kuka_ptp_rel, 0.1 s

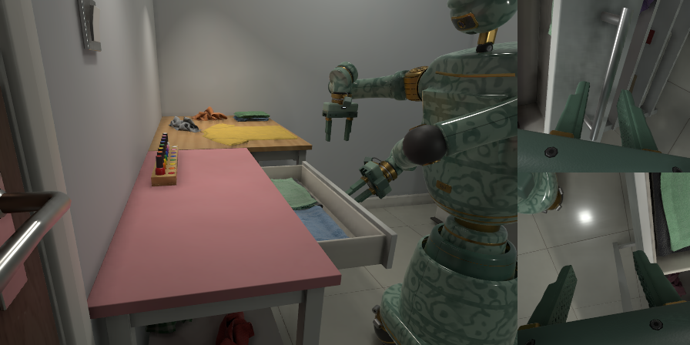R joints 85 64 -63 134 136 -128 24, 397 -260 896, 0 0 -100, 100 0 0, 60. L joints 85 -12 -120 104 70 -133 86, 419 -82 739, 81 0 -59, -59 0 -81, 30. Torso joints 206. Base. Camera 914 760 1132, -21 -92 -32, -98 22 2

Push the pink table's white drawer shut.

R: PTP_REL {A1 0.05, A2 0.05, A3 0.03, A4 0.01, A5 0.06, A6 0.00, A7 -0.03}
L: PTP_REL {A1 -0.51, A2 0.06, A3 0.04, A4 -0.34, A5 -0.52, A6 -0.49, A7 0.21}
